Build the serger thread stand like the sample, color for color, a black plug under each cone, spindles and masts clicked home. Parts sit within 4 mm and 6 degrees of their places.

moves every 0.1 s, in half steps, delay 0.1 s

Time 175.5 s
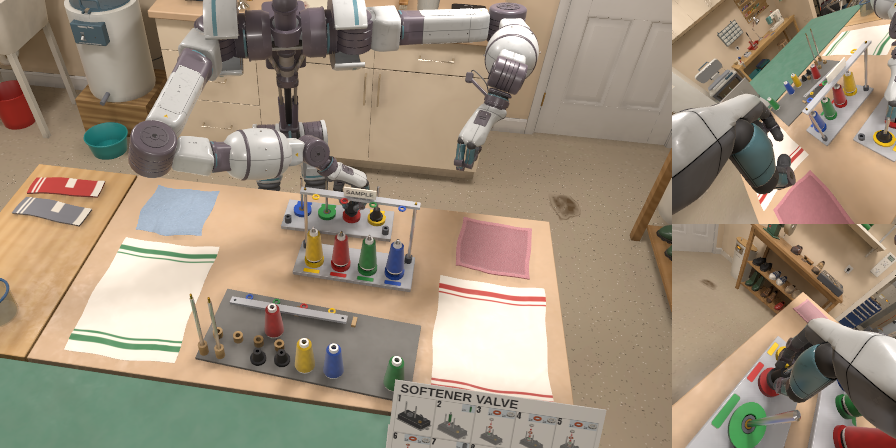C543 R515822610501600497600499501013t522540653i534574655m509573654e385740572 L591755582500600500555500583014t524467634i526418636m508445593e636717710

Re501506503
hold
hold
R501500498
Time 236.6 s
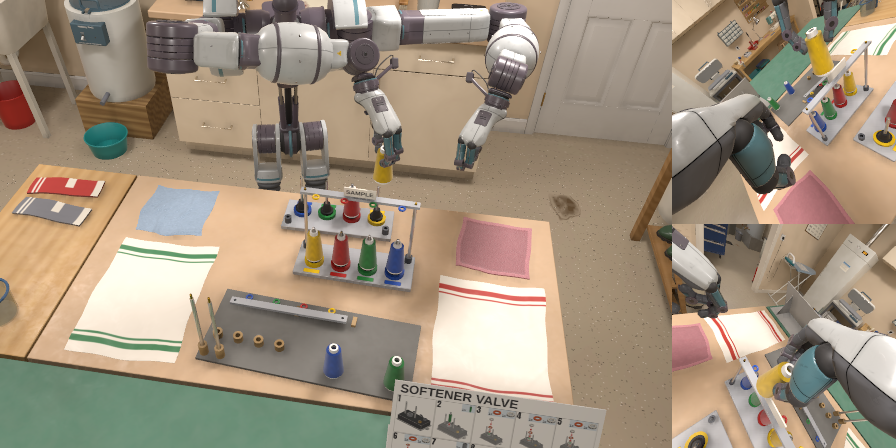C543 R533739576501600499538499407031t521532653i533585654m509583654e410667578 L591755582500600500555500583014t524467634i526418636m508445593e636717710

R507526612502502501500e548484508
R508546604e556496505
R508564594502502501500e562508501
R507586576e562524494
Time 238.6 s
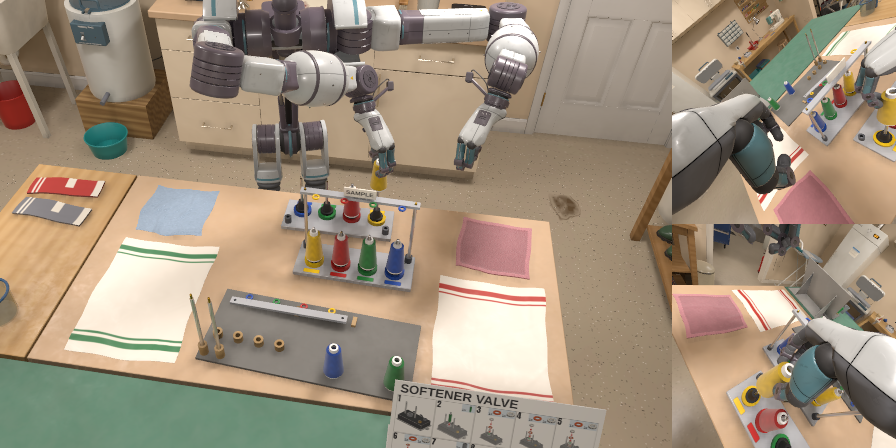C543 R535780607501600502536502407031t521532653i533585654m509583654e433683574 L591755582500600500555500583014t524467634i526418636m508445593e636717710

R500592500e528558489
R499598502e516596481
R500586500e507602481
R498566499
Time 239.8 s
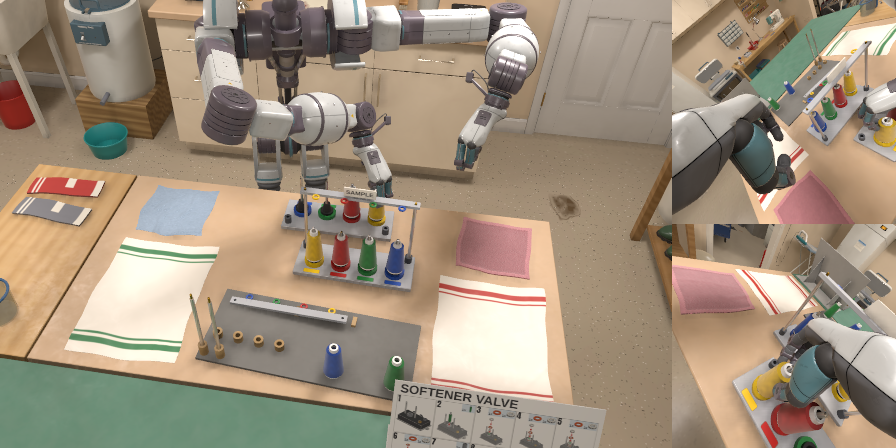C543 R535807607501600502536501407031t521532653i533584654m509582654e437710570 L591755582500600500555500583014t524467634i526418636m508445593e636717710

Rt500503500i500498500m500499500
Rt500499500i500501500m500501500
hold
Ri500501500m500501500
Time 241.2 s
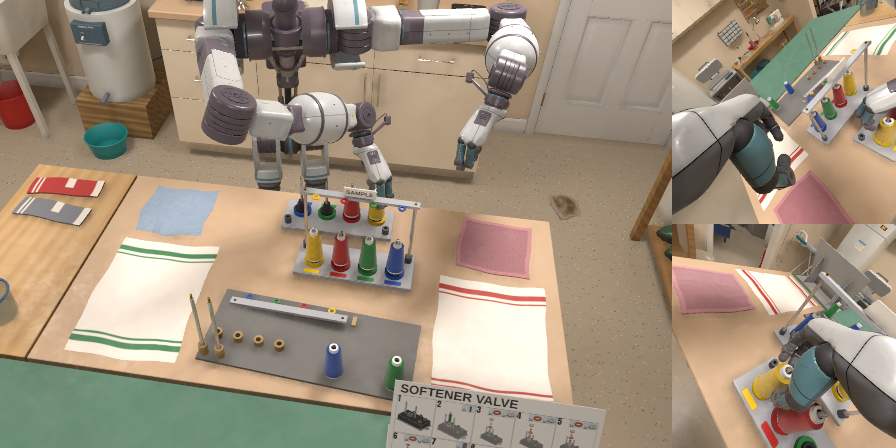C543 R535807607501600502536501407052t521522653i534594654m509594654e437710570 L591755582500600500555500583014t524467634i526418636m508445593e636717710

R501440498
R501416498e485442505
R500398496e480428507
R499390491500498500500e473426509
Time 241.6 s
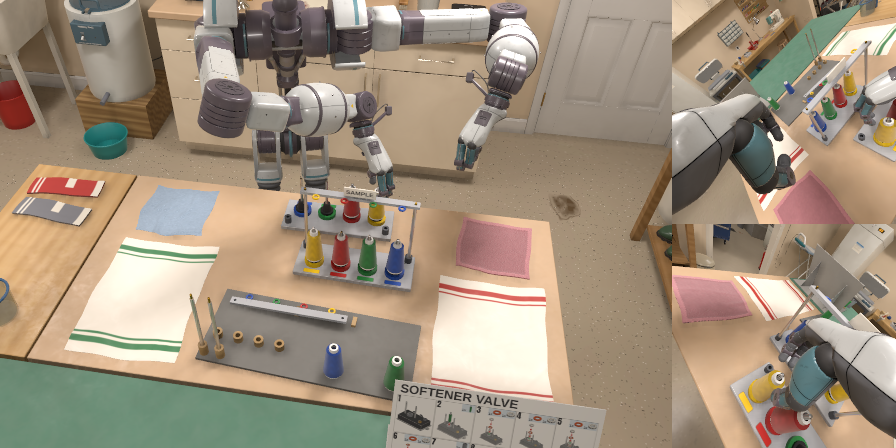C543 R535793606501600502536501407052t521522653i534594654m509594654e433698571 L591755581500600500555500583014t524467634i526418636m508445593e636717710

R500392478499496502500e461434506
R502394462499494502500e454440508
R504404441500492500500e446450507
R506420425500492500500e440462504
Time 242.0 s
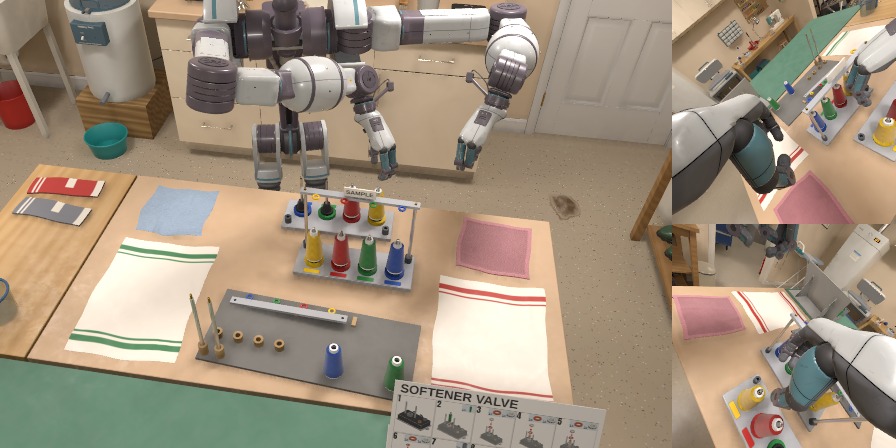C543 R535774603500600501538501408052t521522653i534594654m509594654e427688572 L591755582500600500555500583014t524467634i526418636m508445593e636717710

R506440408500492500500e444482501
R508454398498490499500e446492500
R506480391501490498500e453508494
R506492386499490497500e462516494
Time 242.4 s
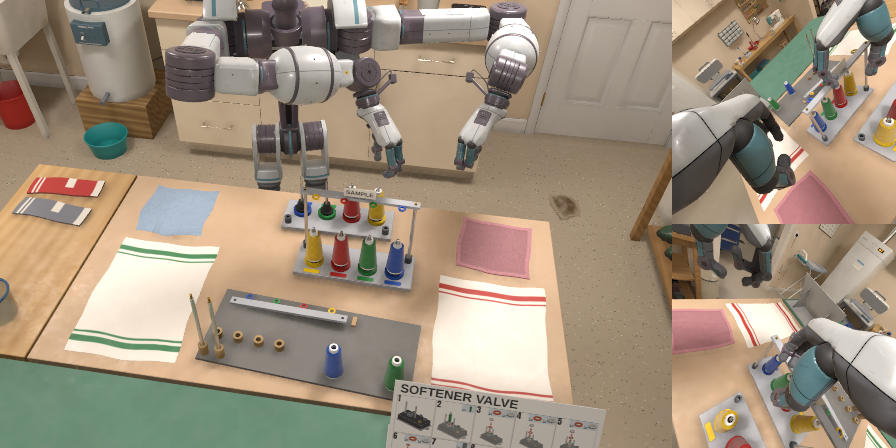C543 R536760585500600501544501410052t521522653i534594654m509594654e416683572 L591755582500600500555500583014t524467634i526418636m508445593e636716710

R503500383498492499500e466522493
R500502384498492499500e472524495
R497510387498490499500e474528494
R492516389499490497500e475532492
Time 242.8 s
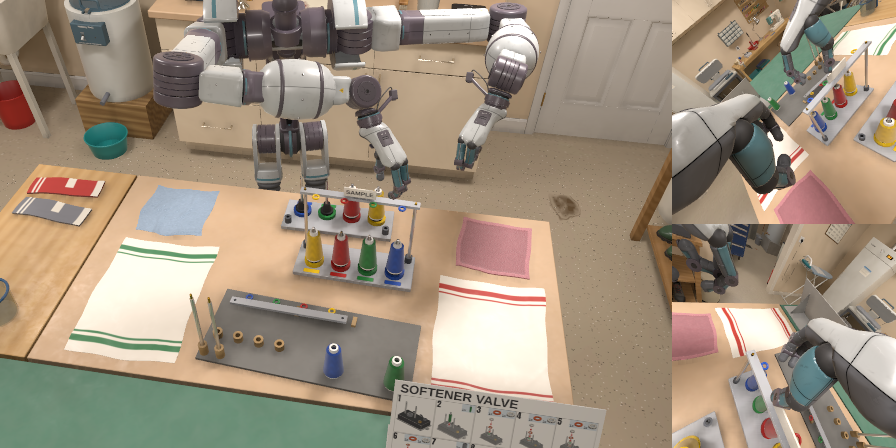C543 R537759558499600502551502414052t521522653i534594654m509594654e408689571 L591755582500600500555500583014t524467634i526418636m508445593e636717710

R487518390497492497500e475532492
R482522388497492497500e477532493
R477528390498490499500e479534494
R471530392498490499500e481536495
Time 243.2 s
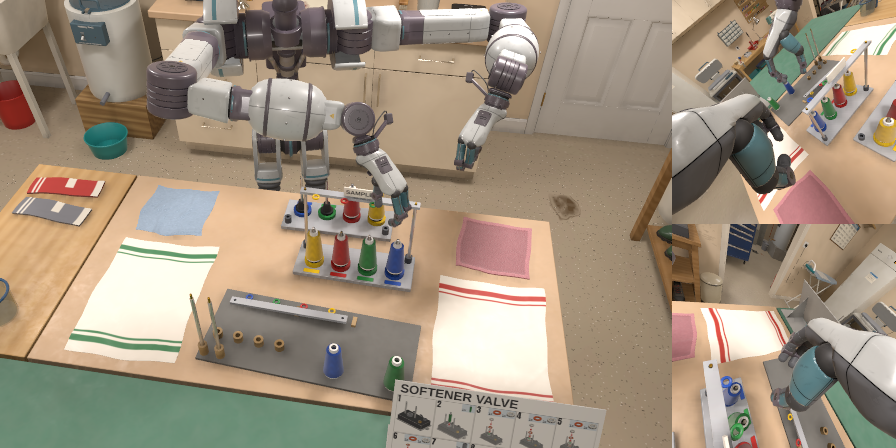C543 R535762538500600501556501417052t521522653i534594654m509594654e405693570 L591755582500600500555500583014t524467634i526418636m508445593e636717710

R467534397498492499500e480538496
R462536399498492499500e480540496
R456540403498492499500e480542496
R454544404498492499500e482544497
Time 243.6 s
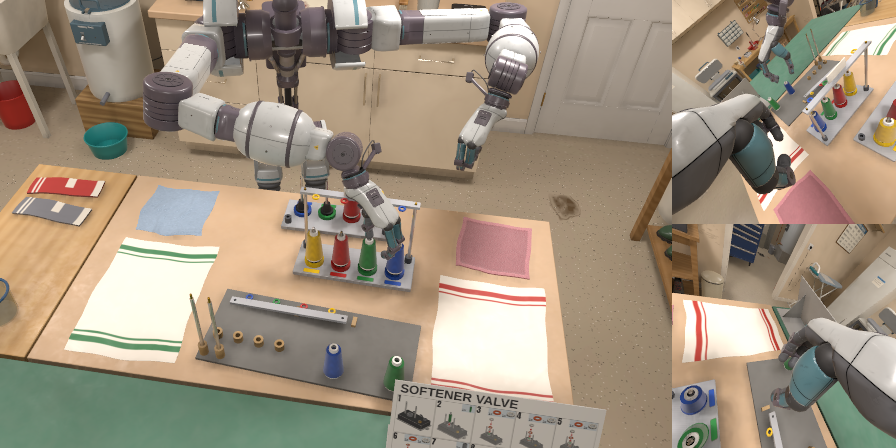C543 R528768517499600501562501421052t521522653i534594654m509594654e401701569 L591755582500600500555500583014t524467634i526418636m508445593e636717710

R450546407496492499500e484544498
R447546410496490499500e486544499
R446550412498490499500e488548497
R446552412498492499500e497550497
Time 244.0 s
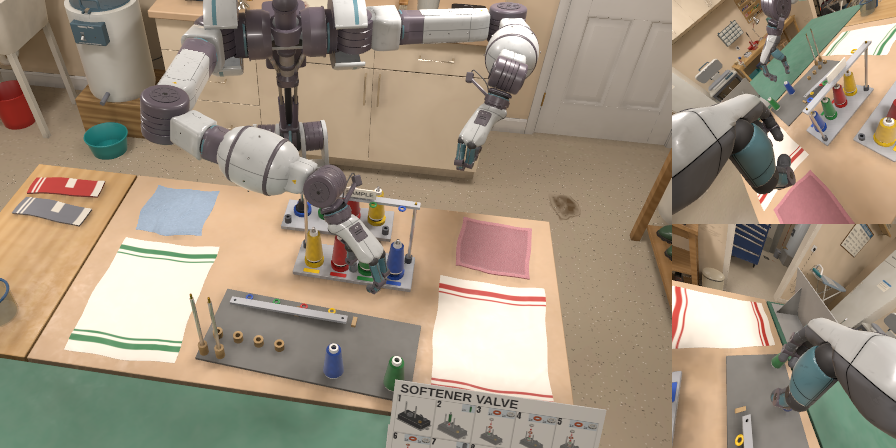C543 R516779495499600500568500426052t521522653i534594654m509594654e398712568 L591755582500600500555500583014t524467634i526418636m508445593e636717710

R448554413498494499500e503552497
R449554416498494499500e511550500
R453562423498494499500e519552501
R457566434
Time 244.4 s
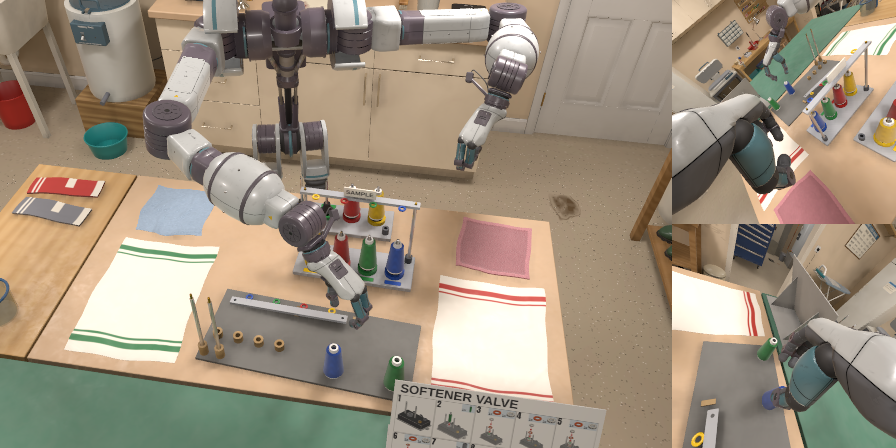C543 R506790477500600500572500430052t521522653i534594654m509594654e400723568 L591755582500600500555500583014t524467634i526418636m508445593e636717710

R473556455
R487540478
R497520492
hold
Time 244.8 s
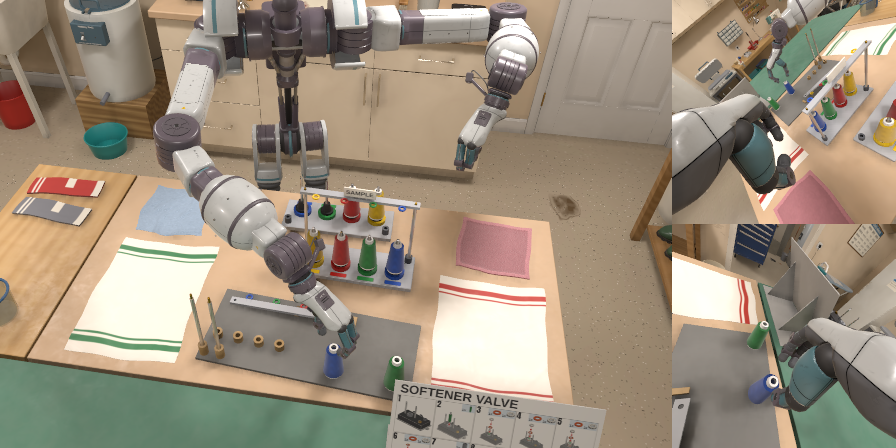C543 R501799469500600500572500431052t521522653i534594654m509594654e403730568 L591755581500600500555500583014t524467634i526418636m508445593e636717710

hold
hold
R502514505
R503530510
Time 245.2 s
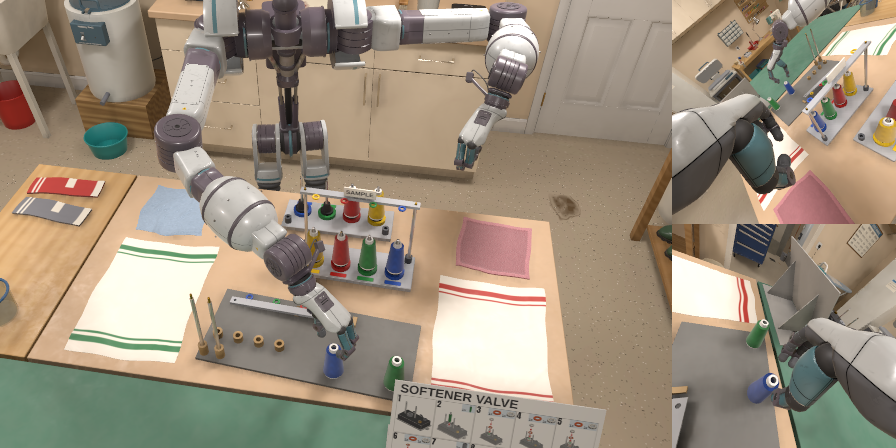C543 R501800469500600499572499431052t521522653i534594654m509594654e404730568 L591755582500600500555500583014t524467634i526418636m508445593e636717710

R503552510502498501500
R500560504e510528502
R502554501500500500500
R500536500
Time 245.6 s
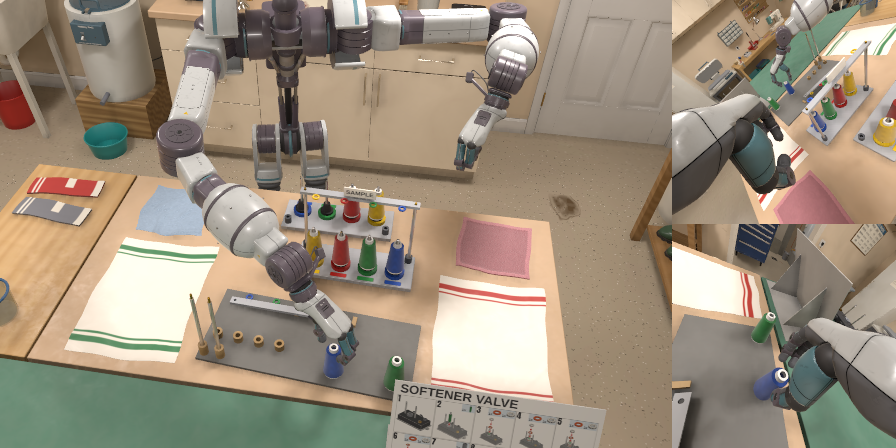C543 R501811471500600500573500431052t521522653i534594654m509594654e405736568 L591755582500600500555500583014t524467634i526418636m508445593e636717710

R502516501
hold
hold
R500500500
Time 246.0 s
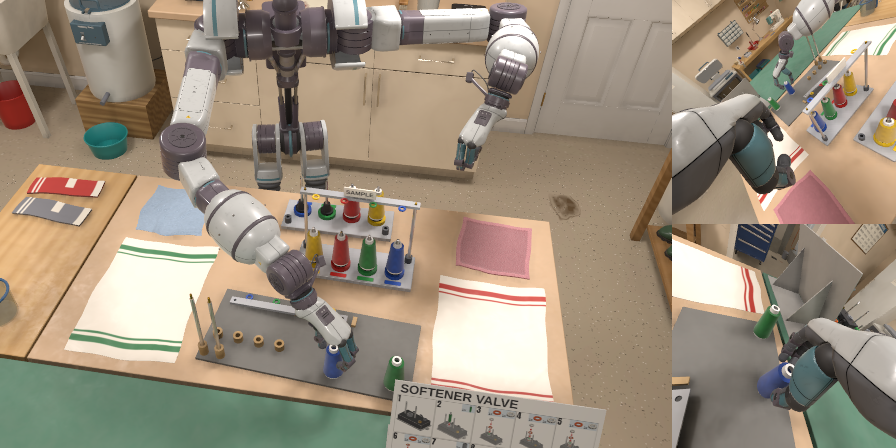C543 R501814471500600500572500431052t521522653i534594654m509594654e405737569 L591755582500600500555500583014t524467634i526418636m508445593e636717710

Rt500504500i500499500m501499500
Rt500507500i500496500m501496500
hold
Rt500505500i500496500m500496500
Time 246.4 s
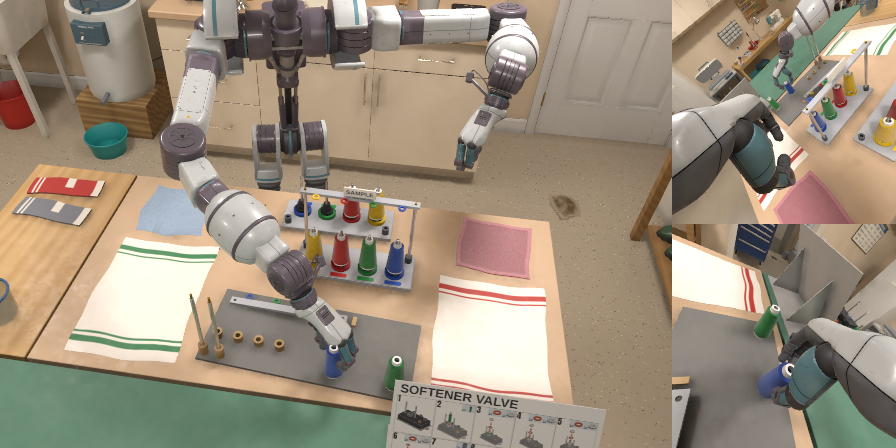C543 R501814470500600500572500431045t521526653i533592654m509591654e405737569 L591755582500600500555500583014t524467634i526418636m508445593e636717710

Rt500504500i500496500m500496500
Ri500496500m500496500
Rt500504500i500496500m500496500
Rt500504500i500496500m500496500
Rt500500499i500501500m499500500
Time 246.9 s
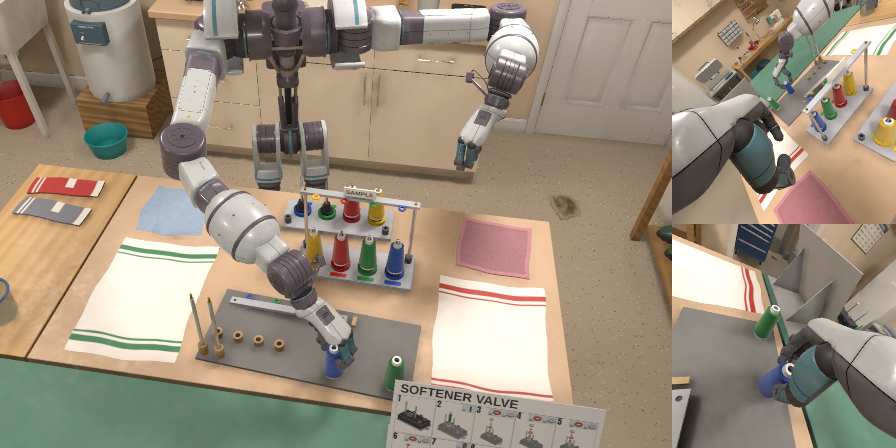C543 R501814470500600500572500431035t521531653i534586654m509586654e405737569 L591755582500600500555500583014t524467634i526418636m508445593e636717710

Rt500505499i500499500m499498500
Rt501510498i500497499m500496499
Rt501513497i499494499m500494498
R500498500
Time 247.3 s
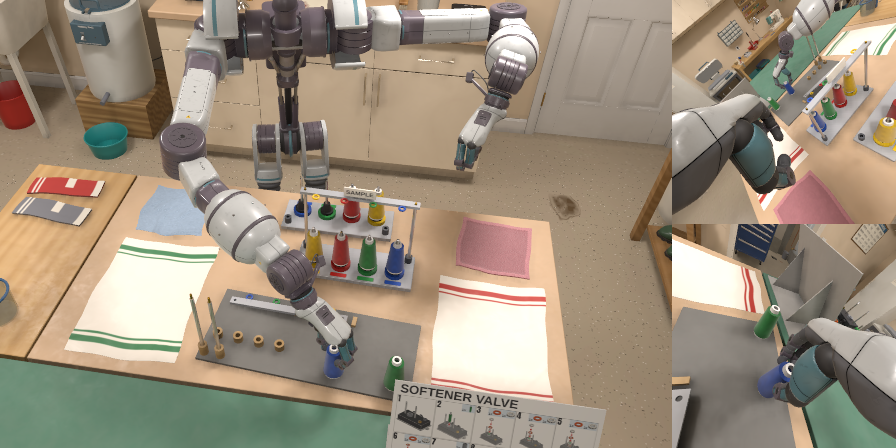C543 R501814471500600500572500431033t522533653i534586654m509586655e405737569 L591755582500600500555500583014t524467634i526418636m508445593e636717710

R500484500i499493499m500493498
R499466504t500512498
R492438516500496500500
R483418532500492500500e444448500
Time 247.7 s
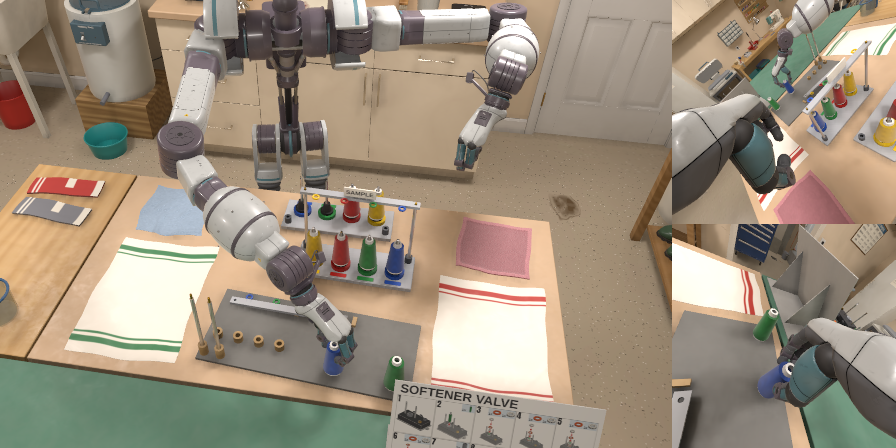C543 R501808472500600500573500432032t521532653i534585655m509585654e402734568 L591755581500600500555500583014t524467634i526418636m508445593e636717710

R472408549500488500500e426444503
R467410562500482500500e419450509
R463416572500474500500e417462515
R462422575502468501500e420468518
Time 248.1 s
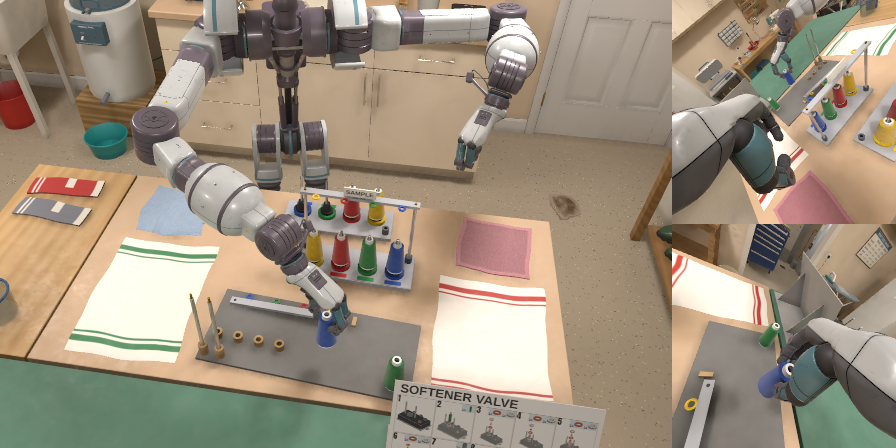C543 R495790484500600498581499441032t521532653i534585655m509585654e385723570 L591755582500600500555500583014t524467634i526418636m508445593e636717710

R461426577503466499500e424476519
R460428579503466499500e427480521
R460426581502466501500e433480523
R461428583502464501500e439480523
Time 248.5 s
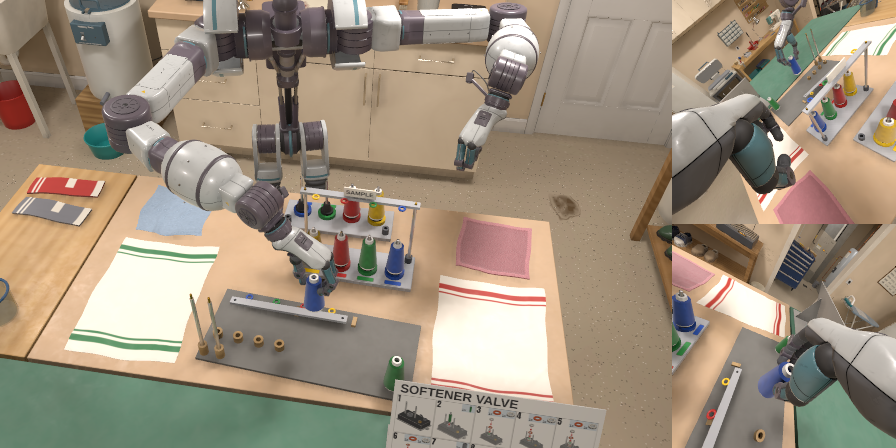C543 R487775500500600498593499462032t521532653i534585655m509585654e370718575 L591755581500600500555500583014t524467634i526418636m508445593e636717710

R464432587504464500500e444484523
R466434587504464500500e448484523
R467436590502464501500e453486522
R469436591502464501500e456484524
